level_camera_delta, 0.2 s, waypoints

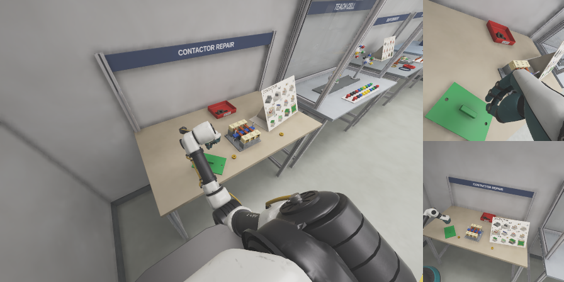R -13 555 497, 0 100 1, 25 0 97, 0, tips 15 39 124, 24 54 126, 6 52 126, -10 40 65, -21 39 59. Base. Head -32 46. Camera 709, 0 72 69, 100 0 0

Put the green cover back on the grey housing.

R500506500500500500514t500490500i500509500m500512500r500500501l500500501 B500500500
